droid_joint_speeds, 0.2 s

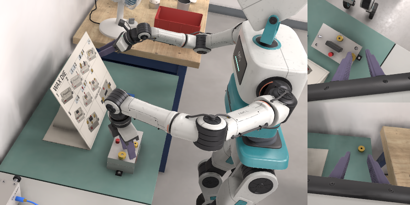R joints 37 36 -25 85 -160 63 33, 692 -386 92, 75 -16 -65, -22 -98 0, 51. L joints 97 42 -104 73 -68 88 -119, 505 260 123, -21 -16 -96, -53 85 -2, 40. Torso joints 381. Base. Camera 513 1241 1150, -5 -77 -63, -99 -3 13

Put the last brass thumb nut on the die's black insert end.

[0.56, -0.21, -0.54, -0.93, -0.21, -0.29, 0.45, 0.60, -0.03, 0.27, 0.05, 0.02, 0.30, -0.10, 0.85, 0.69, 0.005, 0.000, 0.000, 0.00]
